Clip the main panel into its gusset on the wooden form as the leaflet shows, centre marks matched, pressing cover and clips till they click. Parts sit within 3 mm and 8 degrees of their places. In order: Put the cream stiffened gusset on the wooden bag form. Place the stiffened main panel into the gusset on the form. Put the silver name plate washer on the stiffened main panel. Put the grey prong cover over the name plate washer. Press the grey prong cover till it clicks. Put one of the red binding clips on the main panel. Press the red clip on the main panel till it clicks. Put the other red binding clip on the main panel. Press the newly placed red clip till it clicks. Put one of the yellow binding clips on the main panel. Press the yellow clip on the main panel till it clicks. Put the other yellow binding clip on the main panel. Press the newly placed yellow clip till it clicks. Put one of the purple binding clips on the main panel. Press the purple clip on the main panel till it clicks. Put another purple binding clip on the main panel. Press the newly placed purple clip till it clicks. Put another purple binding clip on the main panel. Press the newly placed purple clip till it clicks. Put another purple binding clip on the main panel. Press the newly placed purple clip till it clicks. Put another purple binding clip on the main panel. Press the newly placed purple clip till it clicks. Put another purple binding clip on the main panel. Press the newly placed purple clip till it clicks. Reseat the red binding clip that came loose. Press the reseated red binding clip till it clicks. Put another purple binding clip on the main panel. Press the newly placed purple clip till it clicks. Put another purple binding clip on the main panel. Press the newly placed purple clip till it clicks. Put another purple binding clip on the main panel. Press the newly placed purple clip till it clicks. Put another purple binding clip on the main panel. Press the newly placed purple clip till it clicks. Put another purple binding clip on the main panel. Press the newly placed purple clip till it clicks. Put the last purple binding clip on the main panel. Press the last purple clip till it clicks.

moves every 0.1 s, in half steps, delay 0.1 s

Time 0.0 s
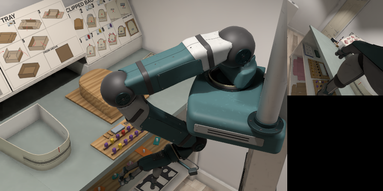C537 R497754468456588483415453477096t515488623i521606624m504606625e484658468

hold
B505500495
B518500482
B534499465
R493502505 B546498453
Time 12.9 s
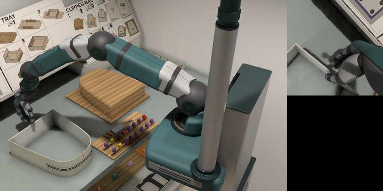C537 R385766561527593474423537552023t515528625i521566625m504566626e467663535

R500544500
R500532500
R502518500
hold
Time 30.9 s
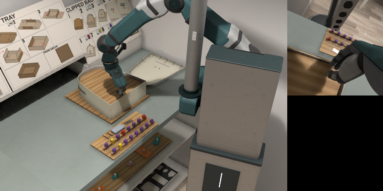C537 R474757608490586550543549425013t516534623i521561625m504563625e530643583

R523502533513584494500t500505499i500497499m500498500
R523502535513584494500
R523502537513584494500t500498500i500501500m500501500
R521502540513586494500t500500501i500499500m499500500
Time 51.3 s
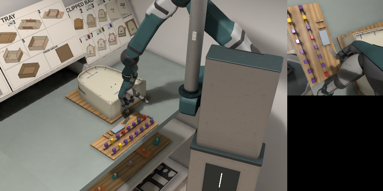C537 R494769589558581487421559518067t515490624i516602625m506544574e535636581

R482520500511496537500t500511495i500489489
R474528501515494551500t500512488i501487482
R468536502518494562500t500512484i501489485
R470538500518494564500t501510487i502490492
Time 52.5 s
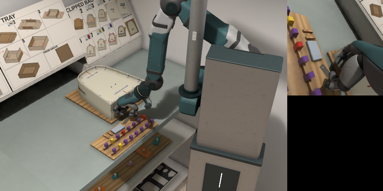C537 R482784590497600507402496517011t517527606i519561606m506544573e527646581

Ri499502501
Rt500507497i501493497m500500498
Rt500502500i499501500m501500500
Ri499503501m500500501
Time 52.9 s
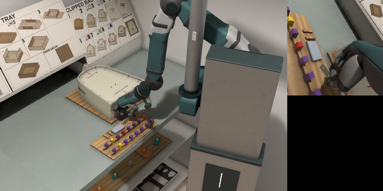C537 R482784590497600507402496517008t517530606i518561607m506544574e528646581

hold
hold
R500512500
R500526500
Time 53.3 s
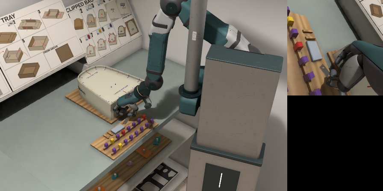C537 R482784590497600507402496517008t517530606i518564608m506543575e528646581

R500534500
R500534500
R500526500
R500516500
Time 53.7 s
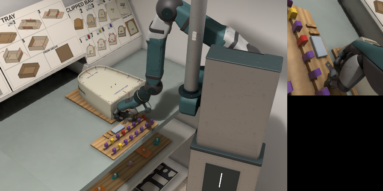C537 R482791590497600507401496517009t517530606i518564608m506543575e524651582

R500508500
R500502500
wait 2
Rt501505500i501495500
hold
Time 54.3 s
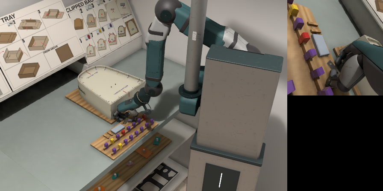C537 R482792590497600507402496517008t517530606i518564608m506543575e523653582

hold
Rt500501500i500498500
Rt500499499i500498499m500500499
Rt500501498i500497498m500500497
hold
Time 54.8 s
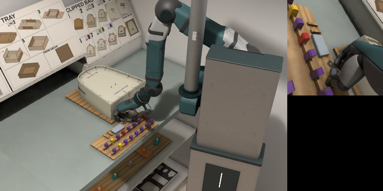C537 R482792590497600507402496517004t518533606i518560608m506543574e523653582

Rt500503499i500496499m500500497
Rm500500497
Rm500500497
Rm500500497
R500498500m500500497
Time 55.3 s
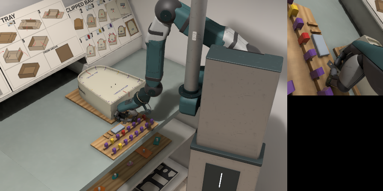C537 R482792590497600507402496517004t518533606i518560608m506544569e523653582

R500494500
R500490500m500500497
R502490500
R500492500
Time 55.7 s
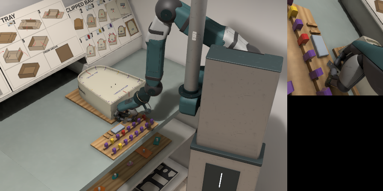C537 R482791590497600507402496517004t518533606i518560608m506544566e524652582

hold
R500498500
hold
hold
R500488500
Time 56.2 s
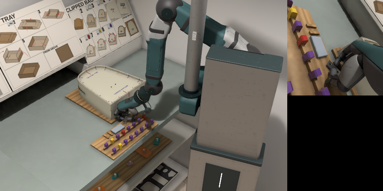C537 R482790590497600507402496517004t518533606i518560608m506544565e524652582

R500474500
R500456500
R502440500498502500500
R502418502496506503500
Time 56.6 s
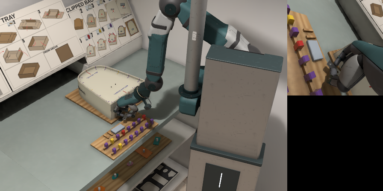C537 R482784590497600507402496517004t518533606i518560608m506544565e527647581

R503402508494510503500
R515402536494516501500
R527416571498522500500
R538450604502524500500
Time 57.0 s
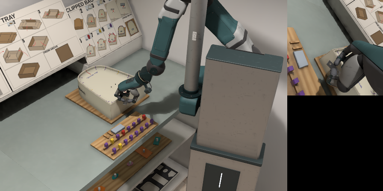C537 R484765594496600504404495526004t518533606i518560608m506544565e540632580

R544480623506524497500
R548498633507524495500
R548500635509522495500
R550502637509522495500
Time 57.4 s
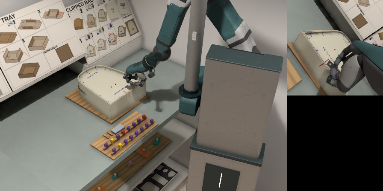C537 R491760615498600507409495540004t518533606i518560608m506544565e549627588

R552502638507522495500
R552502636507522495500
R550502633508522497500
R545500615506518497500
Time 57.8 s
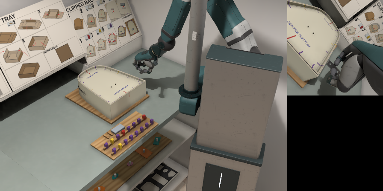C537 R502760645503599512417496555004t518533606i518560608m506544565e554629600

R539500596504514497500
R529502567504510497500
R518502542502506500500
R511500521
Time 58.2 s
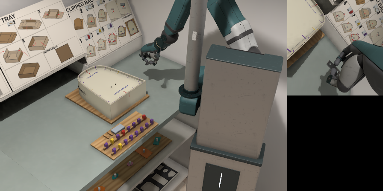C537 R509760662506599514422496563004t518533606i518560608m506544565e558631607

hold
hold
R502500502500500500500
hold
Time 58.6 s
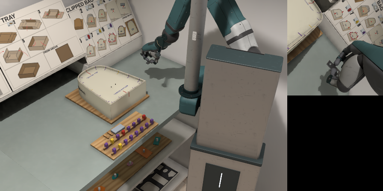C537 R510760664506599514423495564004t518533606i518560608m506544565e558632609

B494500505
B482500513
B468499523
R497498492 B457499532
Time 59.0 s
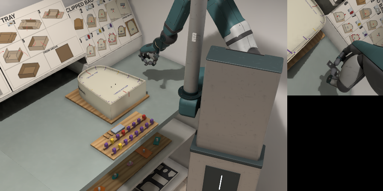C537 R506761658506599514422496562004t518533606i518560608m506544565e556632605

R497498496 B448498539
B440498544
B435497548
B433497549
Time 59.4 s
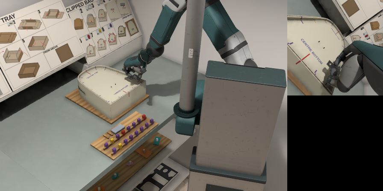C537 R487761626504599515415496552004t518533606i518560608m506544565e545632582

B434497549
B438497545
B444498541
B453498534
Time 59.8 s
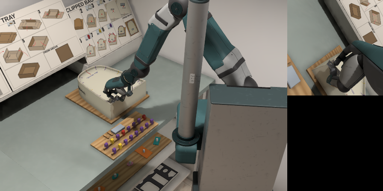C537 R470760584502599515408496540004t518533606i518560608m506544565e533632549

B463499526
B476499517
R503502504 B489499507
hold
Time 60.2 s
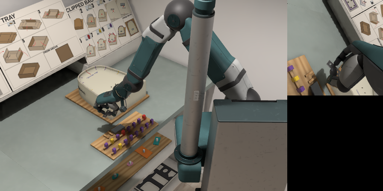C537 R464760563501599516406495534004t518533606i518560608m506544565e529632529

hold
hold
hold
R501500510500502500500 B500500500
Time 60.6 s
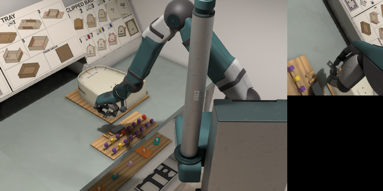C537 R464761563501599516406495534004t518533606i518560608m506544565e528632528

R501500524500504500500
R501502542500506500500
R502500560502510500500
R503502584502514498500
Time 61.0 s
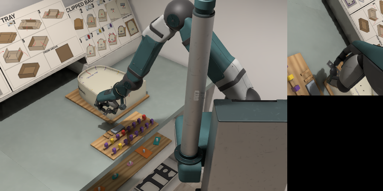C537 R464761570502599516407496537004t518533606i518560608m506544565e528633530

R504504604500516498500
R505504616500518498500
R506502622500518500500
R506502626502518500500
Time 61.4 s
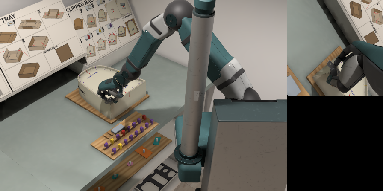C537 R465762591505599515412497548004t518533606i518560608m506544565e529637538

R506502626500518500500
R508504622500518500500
R507504614500516500500
R507506596500514502500
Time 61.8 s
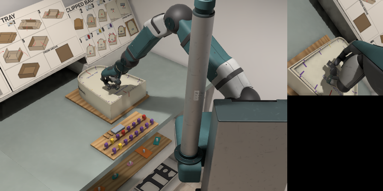C537 R466762613507599514418498557004t518533606i518560608m506544565e530646549

R506510574500510502500
R503516542500506500500
R502518518
R503512504
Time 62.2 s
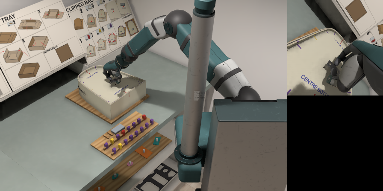C537 R467765629508599512423498564004t518533606i518560608m506544565e530654556

R502504502502500502500
hold
R500500500
hold
R500506498503494496500
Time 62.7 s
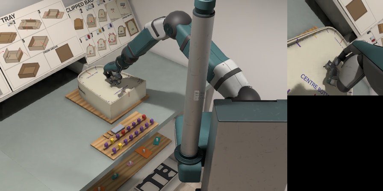C537 R467766629507599513423497564004t518533606i518560608m506544565e530655557

R500510498505488491500
R498512500505486491500
R498512500505490493500t499502499i501496497m500501500
R500512500
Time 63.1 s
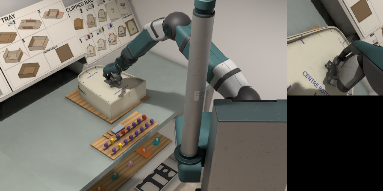C537 R467768629510598516419499558004t518533606i518560608m506544565e529657557

R500512500
R500512500500500500500
R500512500
R500510500
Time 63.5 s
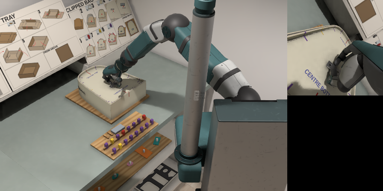C537 R467770629511598517417499556004t517533607i518559607m506545565e529658558

R500508500
R500508498
hold
hold
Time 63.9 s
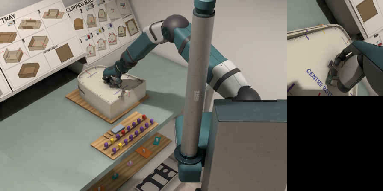C537 R467772629511598518417499556004t517533607i518559607m506545565e528659558

Ri500498500
R502504500t500501500i500499500
Rt500499500i500501500
Rt500496502i500503500
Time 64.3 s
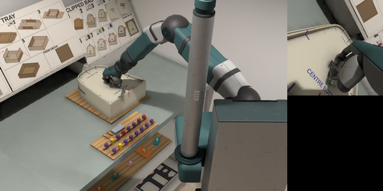C537 R467772629511598517417499556004t517533606i518559607m506545565e528659558

Rt500496502i500504500
Rt500496501
Rt500497500
Rt500498499
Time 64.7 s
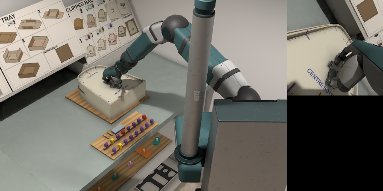C537 R467772629511598517417499556009t517530607i518563607m506545565e528660558

hold
Rt500498500
Rt500500501
hold
Rt500501500
hold
R497500494
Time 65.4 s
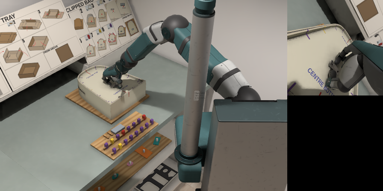C537 R467772629511598517417499556011t517529607i518564607m506545565e528660558

R494500489
R492498487
R491498489498500502500
R491498495m500500502
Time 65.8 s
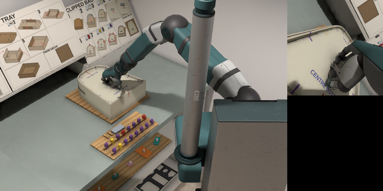C537 R466772627511598517417499556010t517529606i518564607m506545565e528659557

R494500501500500500500i499501500m500499505
R496500503t501500500m500500506
R496500503i500501501m500500506
R498500502m500500505
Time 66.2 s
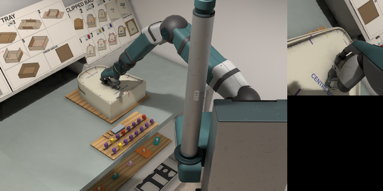C537 R465772627510598517417499556010t517529606i518564607m506544568e527659557

R498500502i500500501
hold
R500500500
R504500497
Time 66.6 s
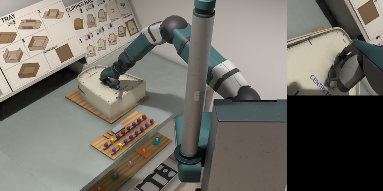C537 R464772627510598517417499556010t517529606i518564608m506544574e527660557

R505500495i499501500
R505500495
hold
hold
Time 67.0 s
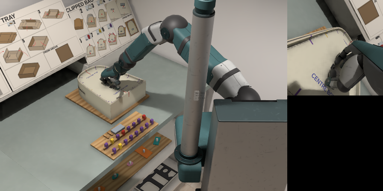C537 R465772627510598517417499556011t517529606i517565608m506544574e528659557

hold
R502486498
R502472488498500500500
R504464453494500501500
R505470415490500501500
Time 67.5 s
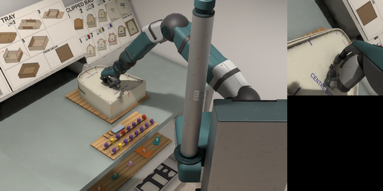C537 R465769626510598516417499556011t517529606i517565608m506544574e528657556

R507482386488500502500
R507496372484500500500
R509504366482502500500
R509510368484502500500
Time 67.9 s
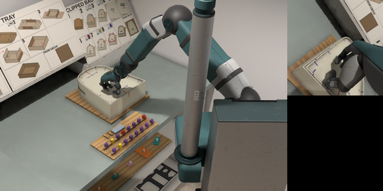C537 R466765604509599509417503556011t517529606i517565608m506544574e529645547

R508538388486500498500
R503564417488502498500
R500564452492502497500
R499546478496500499500
